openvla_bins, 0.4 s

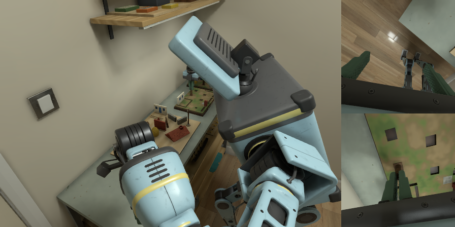R 146 -180 1441, 5 83 56, 86 25 -44, 6. L -67 230 555, 5 83 55, 9 -56 83, 110. Base. Camera 741, -4 -83 -56

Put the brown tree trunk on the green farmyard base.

128 128 128 128 128 128 48 128 128 128 128 128 128 255 128 128 128
